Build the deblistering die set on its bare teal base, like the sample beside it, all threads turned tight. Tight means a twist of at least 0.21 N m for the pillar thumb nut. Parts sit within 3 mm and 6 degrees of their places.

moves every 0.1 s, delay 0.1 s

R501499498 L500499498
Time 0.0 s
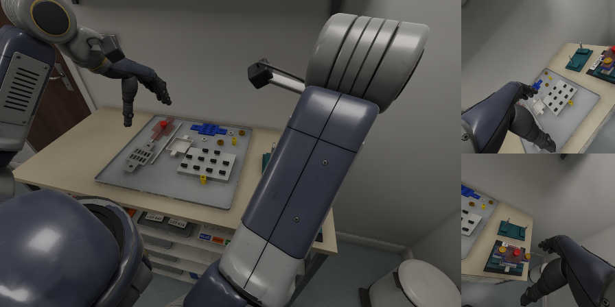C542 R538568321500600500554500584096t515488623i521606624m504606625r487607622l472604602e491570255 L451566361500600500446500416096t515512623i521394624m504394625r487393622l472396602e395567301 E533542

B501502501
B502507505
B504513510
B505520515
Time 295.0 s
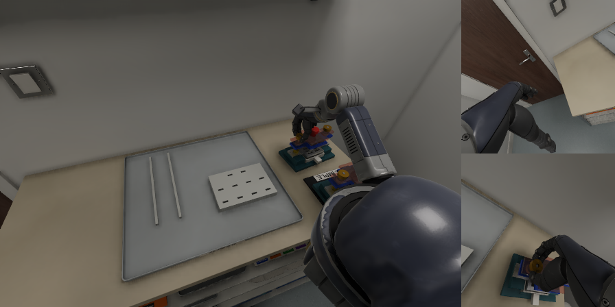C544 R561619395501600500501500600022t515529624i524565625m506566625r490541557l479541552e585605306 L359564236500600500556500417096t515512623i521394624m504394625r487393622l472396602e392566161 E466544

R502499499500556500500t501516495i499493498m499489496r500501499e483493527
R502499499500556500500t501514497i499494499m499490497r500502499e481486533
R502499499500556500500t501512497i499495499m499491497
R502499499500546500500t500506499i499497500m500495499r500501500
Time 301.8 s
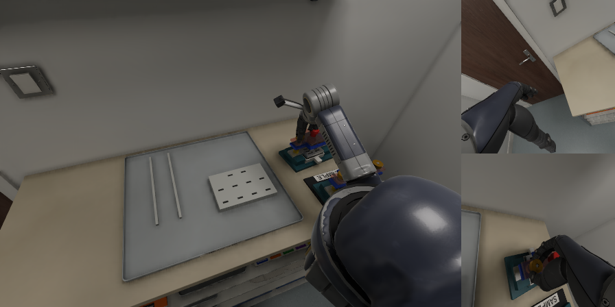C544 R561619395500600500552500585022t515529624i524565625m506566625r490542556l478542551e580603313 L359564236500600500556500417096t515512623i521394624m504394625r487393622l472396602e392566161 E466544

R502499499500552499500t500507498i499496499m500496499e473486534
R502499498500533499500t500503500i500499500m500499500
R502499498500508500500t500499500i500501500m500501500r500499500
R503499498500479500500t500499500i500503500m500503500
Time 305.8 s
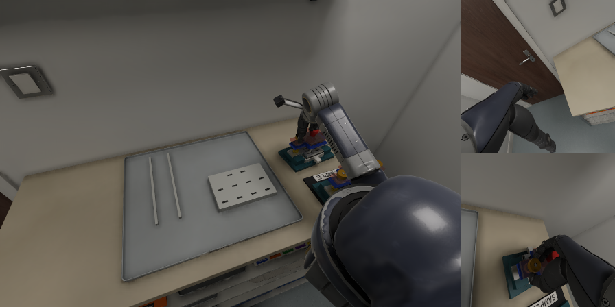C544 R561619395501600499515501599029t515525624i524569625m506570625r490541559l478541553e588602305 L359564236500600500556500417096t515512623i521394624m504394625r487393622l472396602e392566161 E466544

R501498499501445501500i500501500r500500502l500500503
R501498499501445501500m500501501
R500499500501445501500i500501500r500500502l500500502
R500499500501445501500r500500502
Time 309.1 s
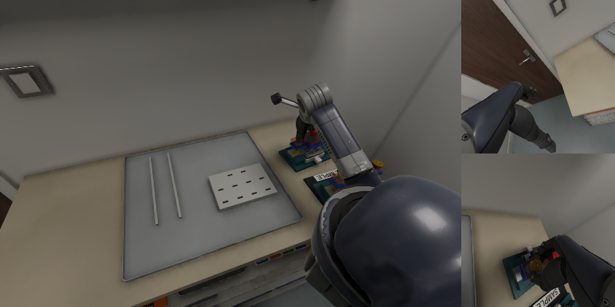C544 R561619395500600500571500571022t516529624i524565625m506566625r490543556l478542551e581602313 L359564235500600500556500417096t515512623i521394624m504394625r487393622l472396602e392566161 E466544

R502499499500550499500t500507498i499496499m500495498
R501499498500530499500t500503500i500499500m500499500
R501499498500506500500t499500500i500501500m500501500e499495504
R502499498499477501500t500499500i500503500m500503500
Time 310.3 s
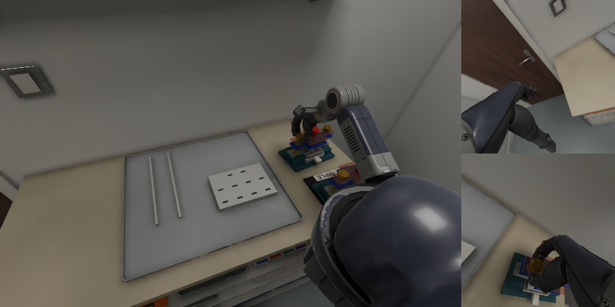C544 R561619395501600499459502591031t515524624i524570625m506571626r490540559l478541553e590600305 L359564236500600500556500417096t515512623i521394624m504394625r487393622l472396602e392566161 E466544

R501498500501445501500t500499500
R500499500501444501500r500501504l500500503
R500499499501448501500t500504500i500496500m500495499r500500505l500500503e489468535
R500498499501468501500i500495500m500494499
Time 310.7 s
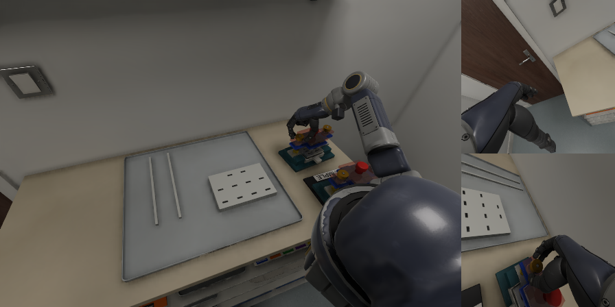C544 R561619395500600500404500527029t515525624i524568625m506569625r490541565l478540559e587589317 L359564236500600500556500417096t515512623i521394624m504394625r487393622l472396602e392566161 E466544

R501499499501489500500m500494500
Ri499499500m500499500
R501500499500505500500t501513497i499496499m500496498r500500498l501500498
R501500499500524500500t502523493i498491497m499491496r500500497
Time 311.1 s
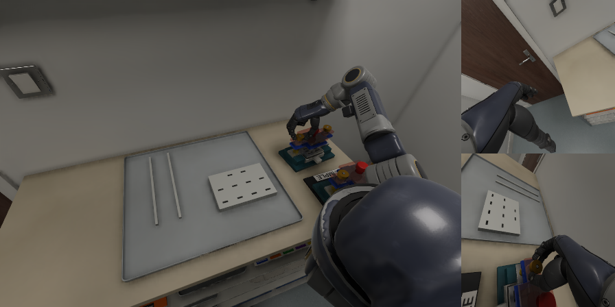C544 R561619395500600500405500530023t516527624i523565625m507566625r490541565l479539559e586587319 L359564235500600500556500417096t515512623i521394624m504394625r487393622l472396602e392566161 E466544

R501500499500544499500t502523492m499490495l501500497
R500499499500552500500t501519494i499491497m499490496r500500497l501500497e511526466
R500499500501553500500t501514496i499492498m500491497r500500497
R500499500501554500500t501516496i499491498m500490497r500500497l500500498e494525483
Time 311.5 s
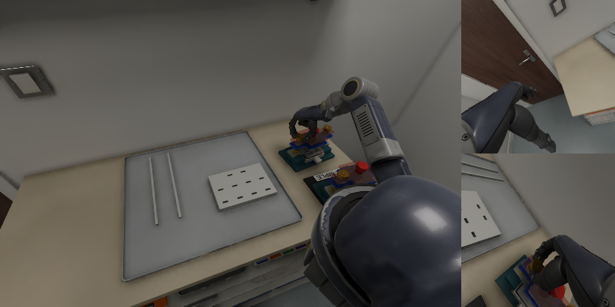C544 R561619395501600500452500588021t516529624i524565625m506566625r490540562l479540556e590598306 L359564236500600500556500417096t515512623i521394624m504394625r487393622l472396602e392566161 E466544

R501499500500555500500t501517495r500500497l500500498
R501499500500555501500t501516496i499492498l500500498
R502500499500555500500t501514496i499493498m500492497r500501497l500501498
R502500499500556500500t501512497i499495498m500493498l500501498
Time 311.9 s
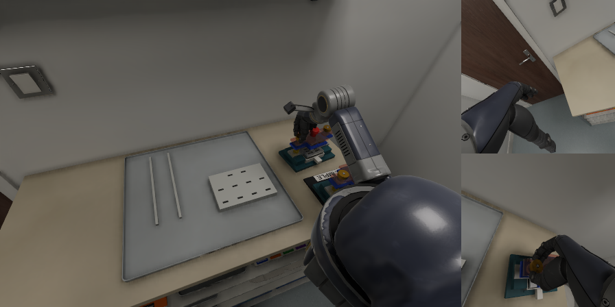C544 R561619395500600500521500598021t515529624i524564625m506566625r490540559l479540554e585605306 L359564236500600500556500417096t515512623i521394624m504394625r487393622l472396602e392566161 E466544

R502499499500556500500t501509497m500494498r500501498l500501498e482490531
R502499499500556500500t501508498i499496499r499501498
R502499498500553499500t501506498i499496499m500495498e473486536
R502499498500535499500t500503500i500499500m500498500r500500501
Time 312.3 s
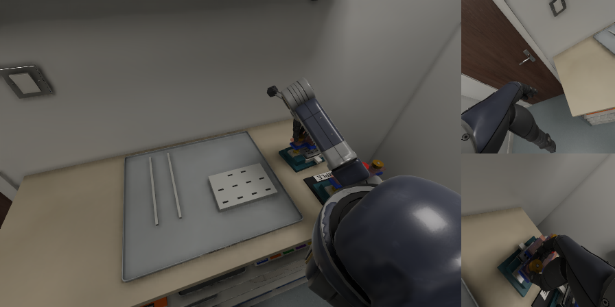C544 R561619395500600500586500551022t516528624i524565625m507566625r490542557l478541552e575600320 L359564235500600500556500417096t515512623i521394624m504394625r487393622l472396602e393566161 E466544

R502499498500511500500t499500500i500501500m500501500l500500501
R502499498499482500500t499499500i500502500m500503500
R502500498499458500500t499498500i500503500m500504500e525507473
R501500498500446500500t499498500i500503500
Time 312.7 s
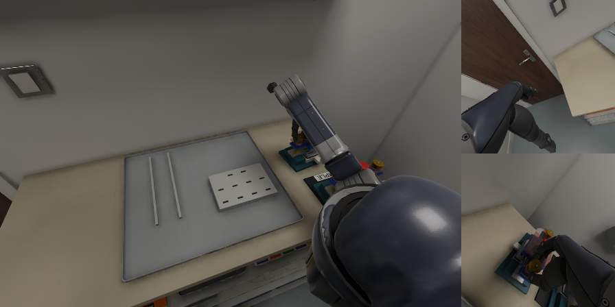C544 R562619395501600499575500566027t515526624i524567625m507569625r490541558l478541553e579601317 L359564235500600500556500417096t515512623i521394624m504394625r487393622l472396602e393566161 E466544

R500499499500443501500
R499500500500443501500e522503471
R499499500501444501500
R500499499501445501500t500499500r500499503l500500502
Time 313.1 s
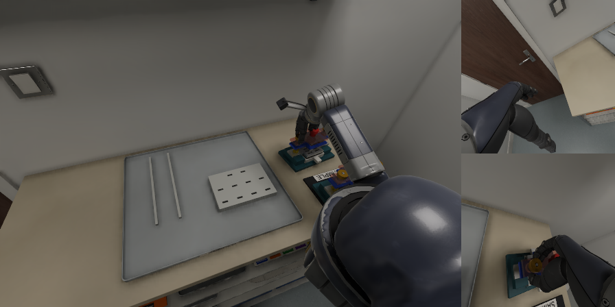C544 R561619395501600499492502600031t515524625i524569625m507570625r490541558l478541553e588603305 L359564236500600500556500417096t515512623i521394624m504394625r487393622l472396602e392566161 E466544

R500498499501445501500i500501500r500498503
R500498500502445501500
R501498500501445501500t500499500r500500502l500500502
R500499500501445501500r500500502e496471530
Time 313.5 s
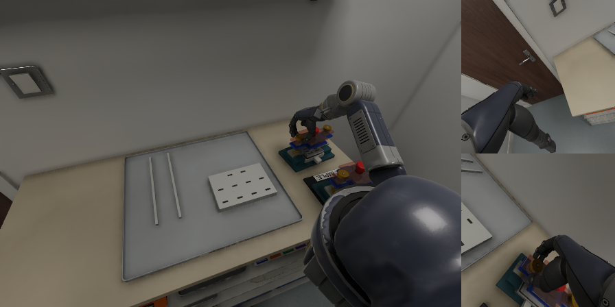C544 R561619395501600499428501570032t515524625i524570625m507570625r490540561l478541555e589597309 L359564236500600500556500417096t515512623i521394624m504394625r487393622l472396602e392566161 E466544

R500499500501446501500t500503500i500498500m500497500r500501505l501498505
R500499500501463501500t500506500i500495500m500495500
R500499499m500495500
Rt500502500i499500500m500499500
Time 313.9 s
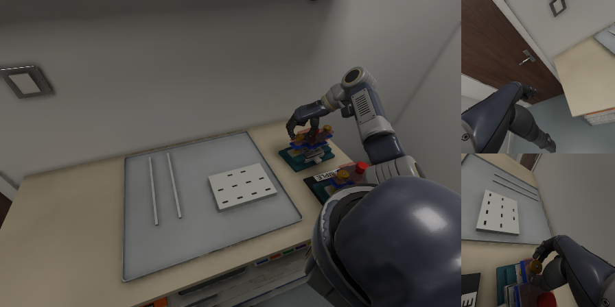C544 R561619395499600500403499523026t515526625i524566625m507566626r490540566l479539560e586587319 L359564235500600500556500417096t515512623i521394624m504394625r487393622l472396602e392566161 E466544

Rt501509497i499498499m499497498r500500498l500500499
Rt501514496i499496499m499494497r500500497l500500497
Rt501509497i500497499m500496498l501500497
Rt501511497i500497499m500495498r500500497
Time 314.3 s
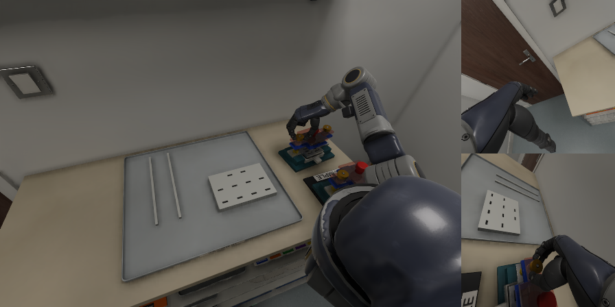C544 R561619395500600500403500524023t515528624i524566625m506566625r491540563l479539557e586587319 L359564235500600500556500417096t515512623i521394624m504394625r487393622l472396602e392566161 E466544

Rt501515496i499495499m500493498r500500497l501501497
R500499499500501500500t501517495i499494498m499492497
R500499499500518500500t501518495i499493498m500491497r499500497
R500499499500541499500t501518494r499500497l500500498
R500499499500552500500t501518495i499494499m500492497l500500498e513527465
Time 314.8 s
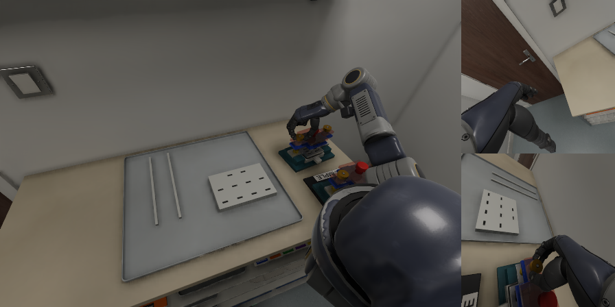C544 R561619395501600500414501551022t515529624i524565624m507566625r490540560l479540554e588593313 L359564235500600500556500417096t515512623i521394624m504394625r487393622l472396602e392566161 E466544

R500499499501553500500t501516495i499495499m499493497r500501497l500500498
R500499500501552500500t502517495i499494499m499491497l500501498e498522481
R500499500500553501500t502518494i499493497m499490496e488522492
R501499500500554501500t502519494i499492497m500489496r500501499
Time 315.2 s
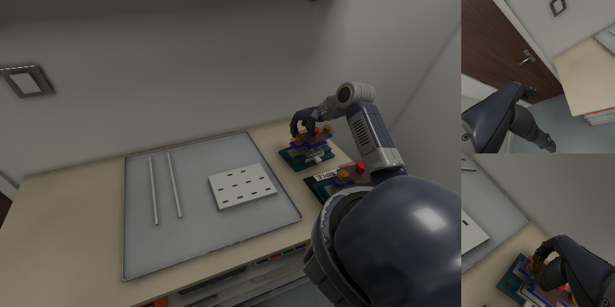C544 R561619395501600500466500594022t515529624i524565625m506566625r490541557l479540552e588603304 L359564236500600500556500417096t515512623i521394624m504394625r487393622l472396602e392566161 E466544

R501499500500555500500t502518495i499492498r500501499l500501499
R502499499500555499500
R502499499500555500500e484492529
R502499499500556500500t501514496i499493498m499491497r499501499
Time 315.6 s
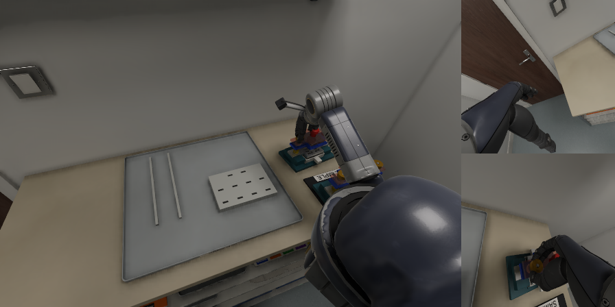C544 R561619395500600500545500589021t515530624i524565625m507566625r490542556l478542551e581604311 L359564236500600500556500417096t515512623i521394624m504394625r487393622l472396602e392566161 E466544

R502499499500556500500t500509498i499495499m500493498e473485537
R502499498500542499500t500505499i499498499m500497499r500501500
R502499498500519499500t500501500i500501500m501500500r501499500
R502499498499490500500t500499500i500502500m500502500
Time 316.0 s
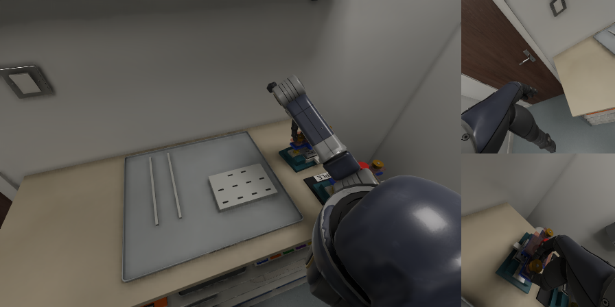C544 R561619395501600500591499541023t515528624i524565625m507566625r490543556l478542551e573600322 L359564235500600500556500417096t515512623i521394624m504394625r487393622l472396602e393566160 E466544

R502499498499463501500t500498500i500503500m500503500e523507477
R502500498500448501500t499498499i500503500m500504500
R501500499500444500500m500502500e527508465
R499500500501443500500
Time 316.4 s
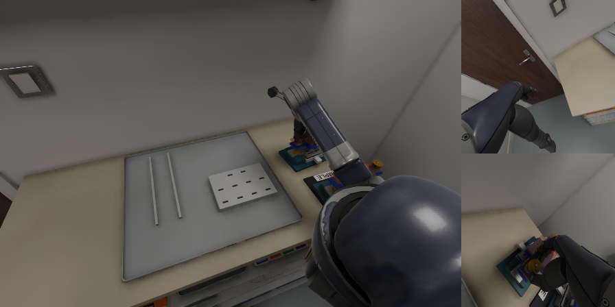C544 R561619395500600499557500582029t515526624i524569625m507570625r491542556l478542551e583603311 L359564235500600500556500417096t515512623i521394624m504394625r487393622l472396602e392566161 E466544

R499499500501443501500t500498500r500500501l500500501
R499499499501444501500r500498503l500499503e516494485
R500498499501445501500i500501500r499499506l501497504
R501498499501446501500r499499504l501498505
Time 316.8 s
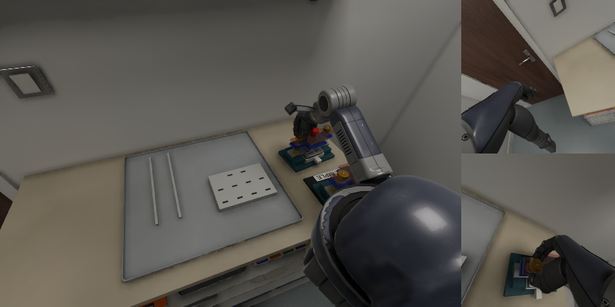C544 R561620395501600499468502595031t515524624i524570625m507570625r491540559l478540553e589601304 L359564236500600500556500417096t515512623i521394624m504394625r487393622l472396602e392566161 E466544

R501498500501445501500r500500503l500499503
R500499500501444501500r500501504l500500502
R500499500501444501500m499500500l500500502
R500498500501457501500t500504500i500496500m499495500r500500504l501500504
